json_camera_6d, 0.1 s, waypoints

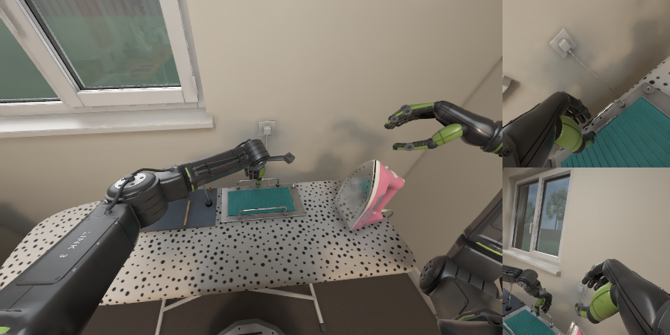R 329 -74 416, -70 27 65, -23 -96 15, 36, tips 15 22 124, 21 72 125, 4 73 125, -12 73 122, -27 75 109. L 27 51 712, -1 79 61, -1 61 -79, 24, tips 15 -28 124, 21 -67 126, 4 -66 125, -13 -67 121, -28 -69 109. Base. Head -6 43. Camera 1433, 0 -73 -68
{"right": {"position": [0.329, -0.074, 0.416], "rotation": [-0.671, 0.044, -0.741, -0.232, -0.961, 0.153], "gripper": 0.036, "thumb": [0.015, 0.022, 0.124], "index": [0.021, 0.072, 0.125], "middle": [0.004, 0.073, 0.125], "ring": [-0.012, 0.073, 0.122], "little": [-0.027, 0.075, 0.109]}, "left": {"position": [0.027, 0.051, 0.712], "rotation": [1.000, 0.014, -0.006, -0.013, 0.614, -0.789], "gripper": 0.024, "thumb": [0.015, -0.028, 0.124], "index": [0.021, -0.067, 0.126], "middle": [0.004, -0.066, 0.125], "ring": [-0.013, -0.067, 0.121], "little": [-0.028, -0.069, 0.109]}, "base": [0.000, 0.000, 0.000], "head": [-0.098, 0.750]}

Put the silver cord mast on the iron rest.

{"right": {"position": [0.319, -0.074, 0.416], "rotation": [-0.679, 0.050, -0.732, -0.232, -0.961, 0.150], "gripper": 0.036, "thumb": [0.015, 0.021, 0.125], "index": [0.021, 0.072, 0.125], "middle": [0.004, 0.072, 0.125], "ring": [-0.012, 0.074, 0.122], "little": [-0.027, 0.075, 0.109]}, "left": {"position": [0.026, 0.022, 0.684], "rotation": [1.000, 0.009, -0.001, -0.007, 0.616, -0.788], "gripper": 0.024, "thumb": [0.015, -0.028, 0.124], "index": [0.021, -0.067, 0.126], "middle": [0.004, -0.067, 0.125], "ring": [-0.013, -0.067, 0.121], "little": [-0.028, -0.069, 0.109]}, "base": [0.000, 0.000, 0.000], "head": [-0.100, 0.750]}
